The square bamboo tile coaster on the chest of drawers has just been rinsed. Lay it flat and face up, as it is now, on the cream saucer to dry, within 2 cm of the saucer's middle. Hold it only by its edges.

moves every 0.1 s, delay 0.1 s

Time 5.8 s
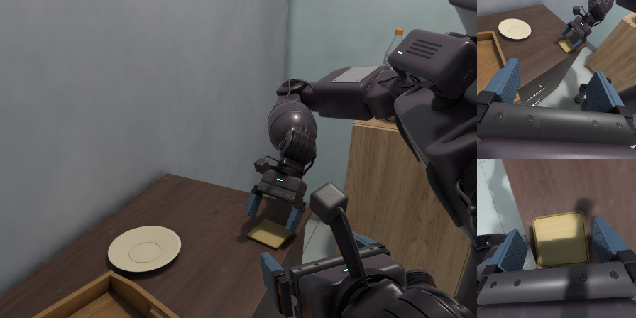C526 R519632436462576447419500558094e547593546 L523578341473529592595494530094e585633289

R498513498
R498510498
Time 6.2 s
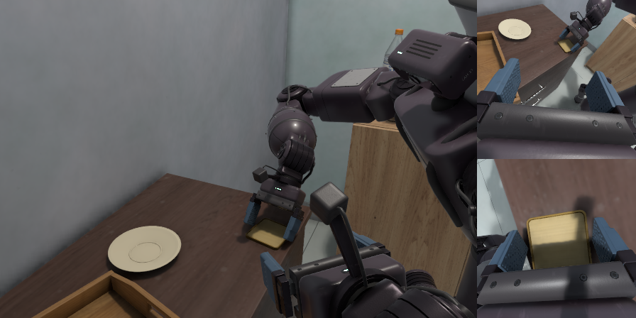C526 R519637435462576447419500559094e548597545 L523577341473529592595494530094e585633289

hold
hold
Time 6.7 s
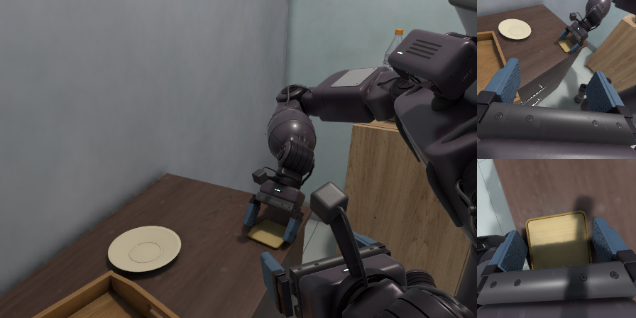C526 R518637435461576447419500559094e547597545 L523577341473529592595494530094e585633289

hold
hold
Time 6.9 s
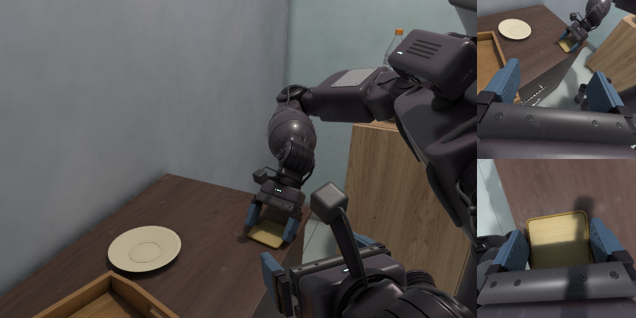C526 R519637435462576447419500559086e547597545 L523577341473529592595494530094e585633289

hold
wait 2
R498493500500503500500
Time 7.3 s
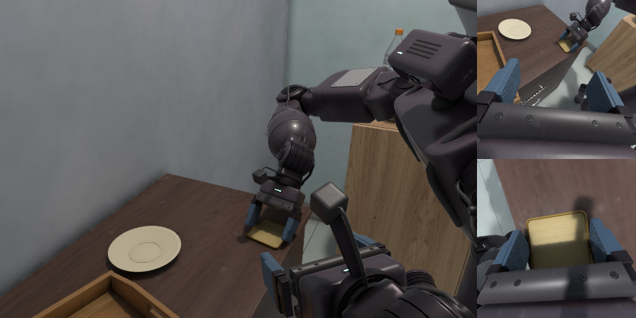C526 R518637435461576447419500559086e547597545 L523577341473529592595494530094e585633289

R495486500500505500500
R485480497501508500500
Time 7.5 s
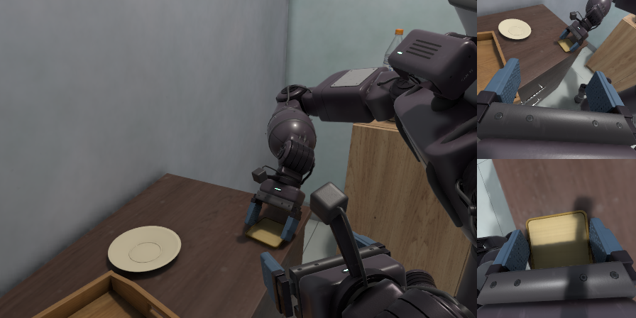C526 R518636435460576448420500561086e547597545 L523577341473529592595494530094e585633289

R473478495501510499500
R460479492501511499500e479487482
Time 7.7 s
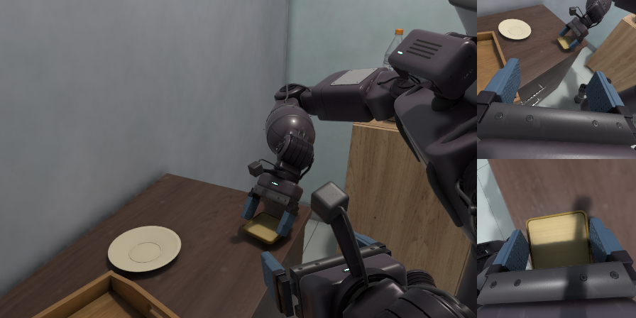C526 R515632434457576451424499565086e545596544 L523577341473529592595494530094e585633289

R450482490500510500500e478487479
R445487489500510500500e478491476
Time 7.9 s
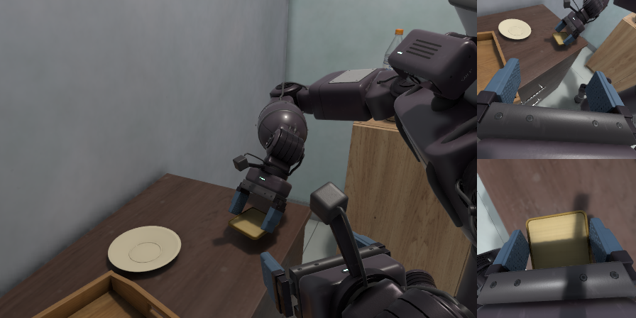C526 R506627432455577455429500571086e541594540 L523577341473529592595494530094e585633289

R444492489500511500500e479496474
R443495489500511500500
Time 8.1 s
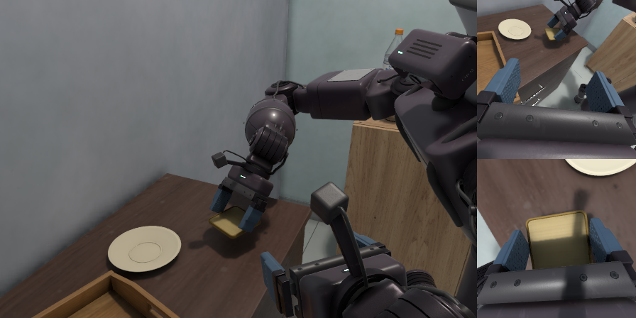C526 R494625430452577458434500575086e537591535 L523578341473529592595494530094e585633289

R443497488500511501500
R443500488500511501500
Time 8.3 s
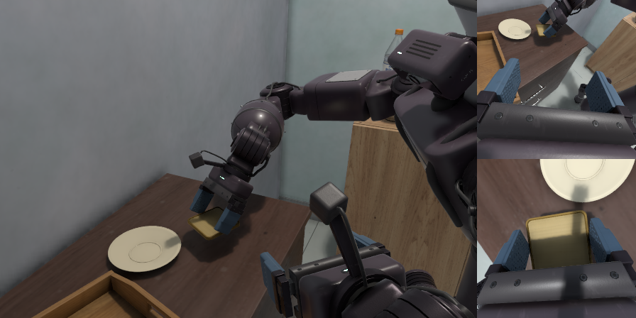C526 R483624428449577462440500580086e533591530 L523577341473529592595494530094e585633289

R444503488500511501500e483500467
R448506490500511501500
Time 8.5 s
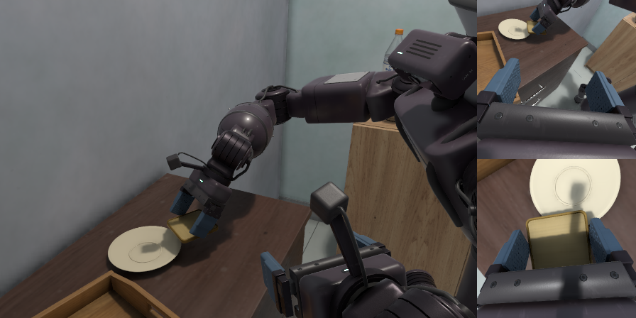C526 R471624425446577466447500585086e529592523 L523577341473529592595494530094e585633289

R453507491500511501500
R462509493500510501500
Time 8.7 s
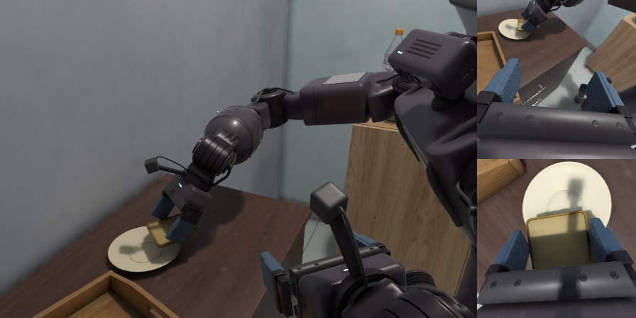C526 R461625423443577470453500589086e526591516 L523577341473529592595494530094e585633289

R469510494500509502500
R479510497499507502500
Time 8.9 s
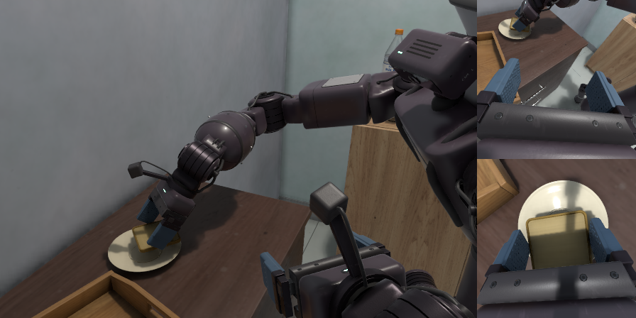C526 R454627421441576474460500591086e524592510 L523578341473529592595494530094e585633289

R487509498499505501500
R494506500
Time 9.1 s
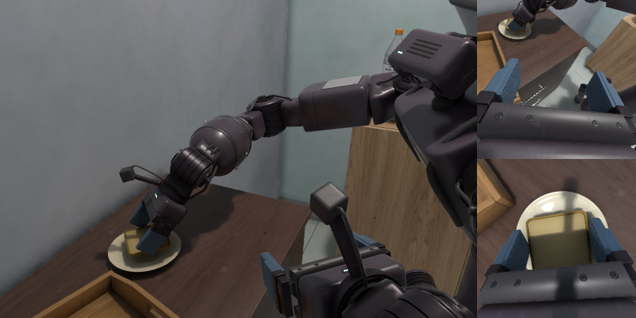C526 R450629421439575476464500593086e523594506 L523577341473529592595494530094e585633289

R498503499
hold
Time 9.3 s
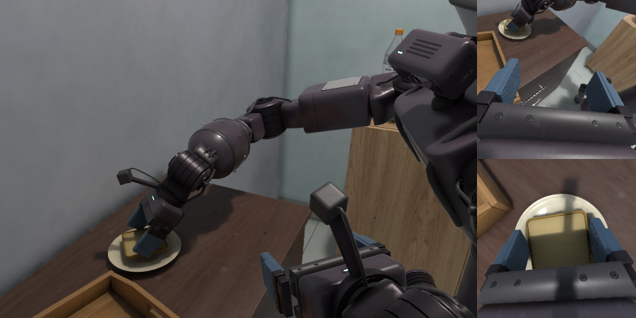C526 R449630421438575477465500594086e523595505 L523577341473529592595494530094e585633289

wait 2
R500502500
R500503500
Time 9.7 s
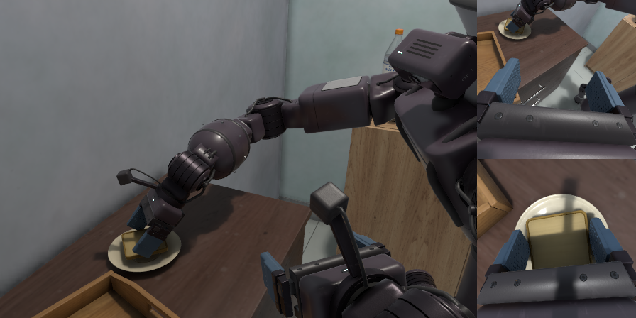C526 R449630420438575477465500594086e523595505 L523577341473529592595494530094e585633289

R500505500
R500505500
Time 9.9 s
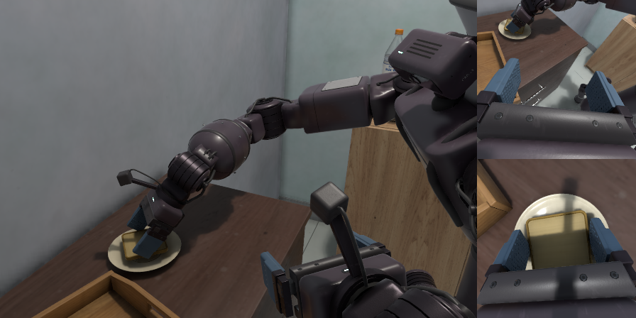C526 R449631420438575477465500594086e523595505 L523577341473529592595494530094e585633289

R501505500
R500504500
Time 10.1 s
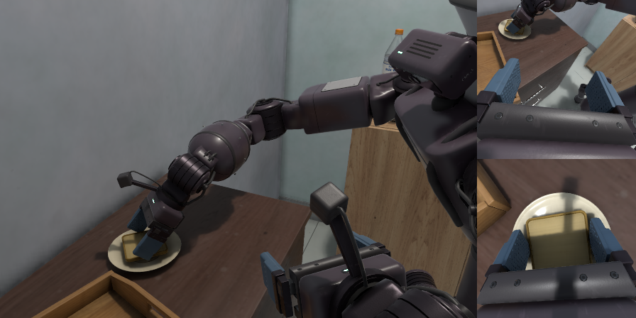C526 R449632420438575477465500594086e523596505 L523577341473529592595494530094e585633289

R500504500
R500503500
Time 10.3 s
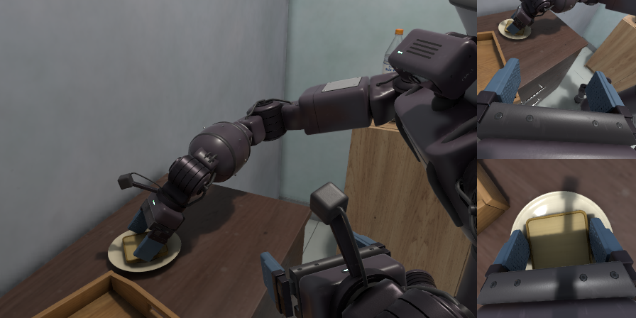C526 R449633420438575477465500594086e523596505 L523577341473529592595494530094e585633289

R500503500
R500503500
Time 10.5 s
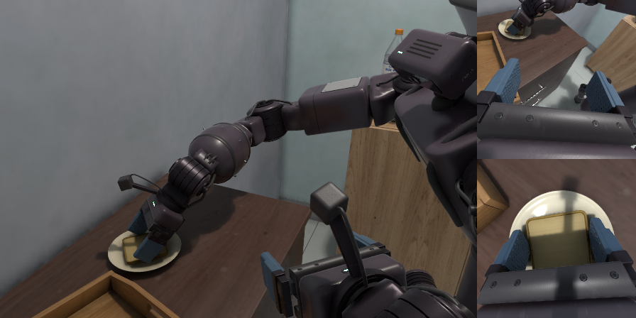C526 R449633420438575477465500594086e523597504 L523577341473529592595494530094e585633289

R500500500
hold
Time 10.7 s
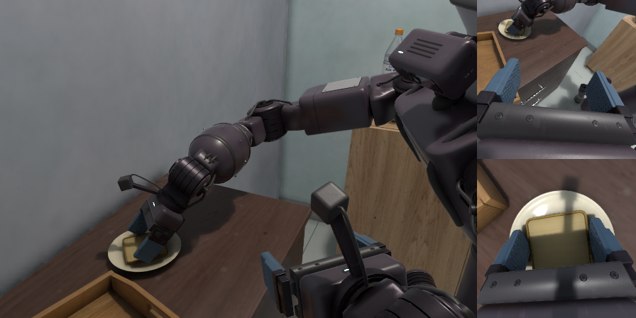C526 R449633420438575477465500594086e523597504 L523577341473529592595494530094e585633289

hold
hold
hold
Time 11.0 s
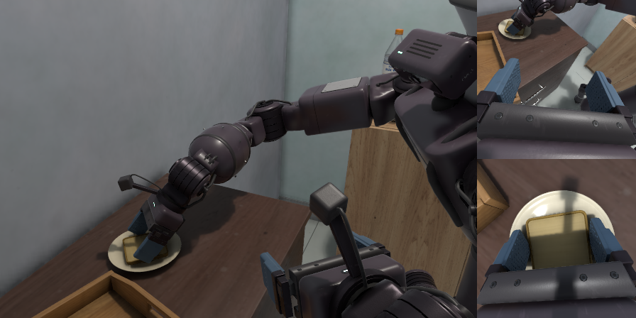C526 R449633420438575477465500594086e523597504 L523578341473529592595494530094e585633289

hold
R500500500500500500510
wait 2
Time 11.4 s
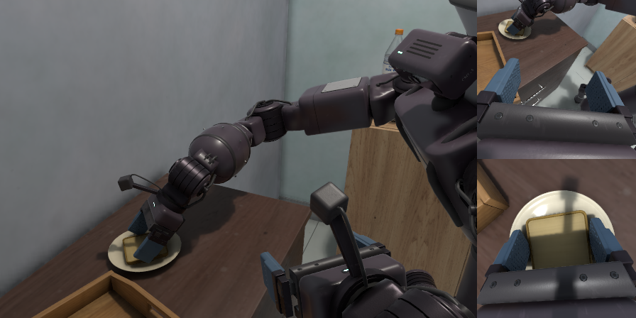C526 R449633420438575477465500594086e523597504 L523577341473529592595494530094e585633289

hold
R500499500
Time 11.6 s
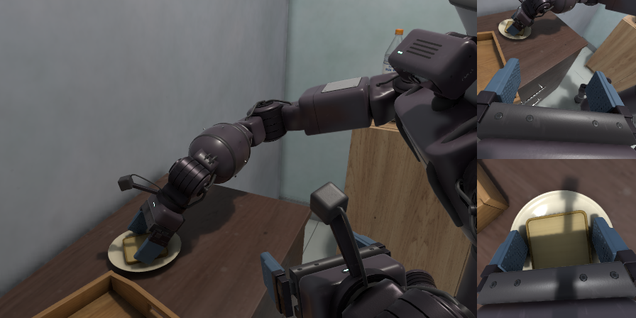C526 R449633420438575477465500594094e523597504 L523577341473529592595494530094e585633289

R501493501
R503485502
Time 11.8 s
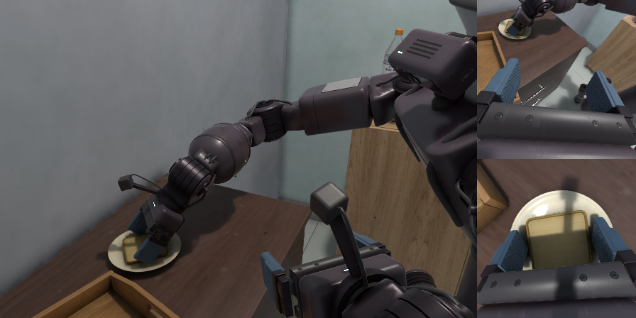C526 R449633420438575477465500594094e523597504 L523577341473529592595494530094e585633289

R507474503
R512467503
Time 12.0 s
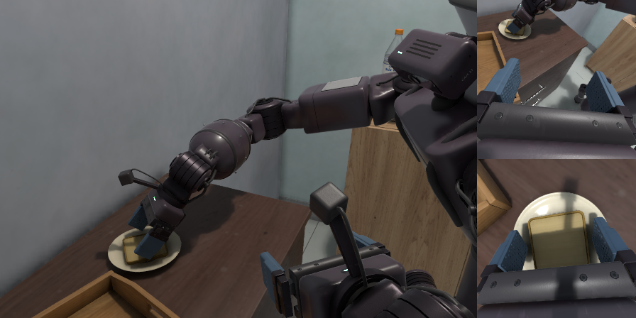C526 R450629421438575477465500594094e523595505 L523577341473529592595494530094e585633289

R517461505
R520459507
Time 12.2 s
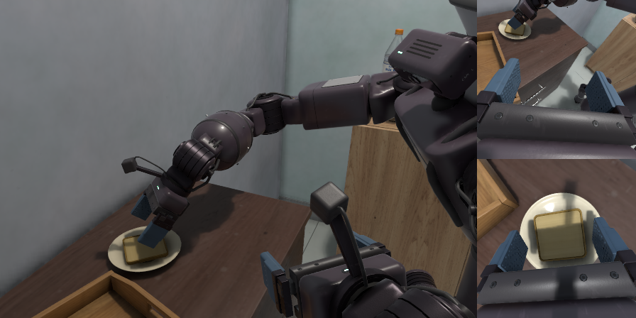C526 R452622422438575477465500594094e523592507 L523577341473529592595494529094e585633289

R519465508
R515475506
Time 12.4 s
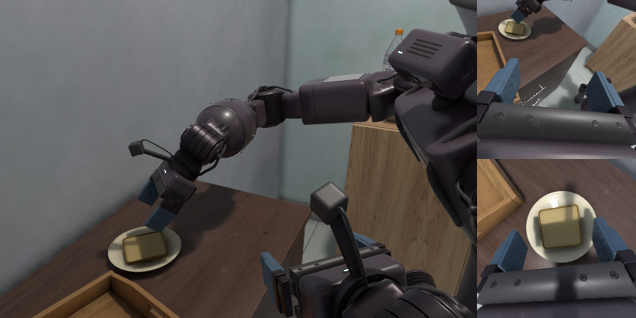C526 R457614423438575477465500594094e523589511 L523577341473529592595494529094e585633289

R508488503
hold
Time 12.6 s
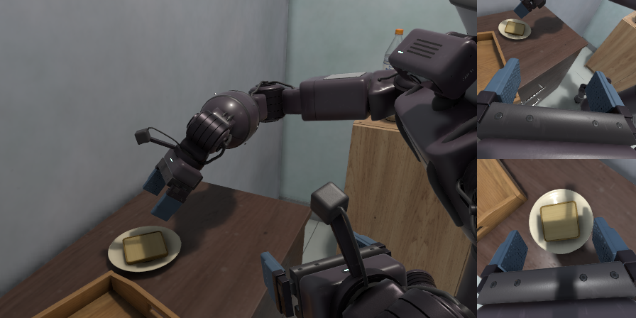C526 R460609424438575477465500594094e524586513 L523577341473529592595494530094e585633289

hold
hold
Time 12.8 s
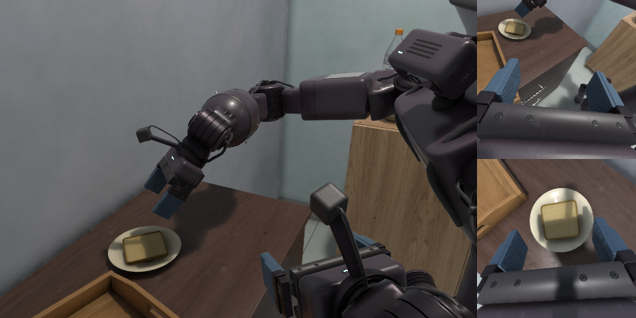C526 R460609424438575477465500594094e524586513 L523578341473529592595494530094e585633289

hold
hold
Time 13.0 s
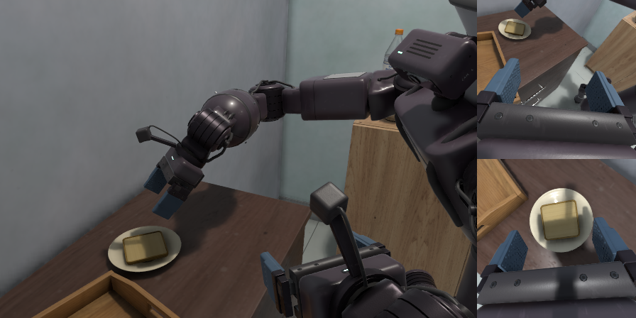C526 R460609424438575477465500594094e524586513 L523577341473529592595494530094e585633289

hold
hold
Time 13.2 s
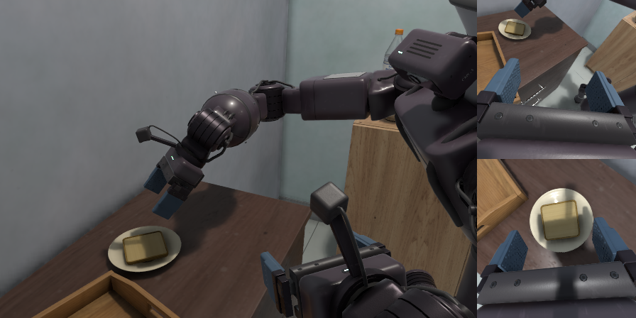C526 R460609424438575477465500594094e524586513 L523577341473529592595494530094e585633289

hold
hold
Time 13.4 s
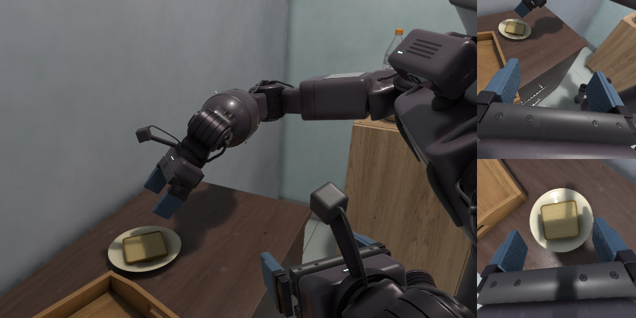C526 R460609424438575477465500594094e524586513 L523577341473529592595494530094e585633289

done
